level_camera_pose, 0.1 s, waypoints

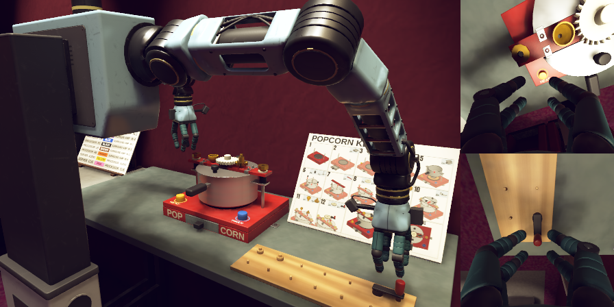R 326 389 609, 7 100 -6, 59 1 81, 30, tips 19 -23 131, 19 22 131, -19 23 131, -19 -23 131. L -153 249 1092, 0 100 0, 51 0 -86, 33, tips 18 25 131, 19 -25 131, -19 -25 131, -19 25 131. Base. Camera 1301, 0 25 97, 100 1 0
R581597402507600494559501581030t500500500i500500500m500500500r500500500 L462562523500600500551500414033t500500500i500500500m500500500r500500500 B500500500

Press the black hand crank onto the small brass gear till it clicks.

R581602403507600494559501581031r500500499
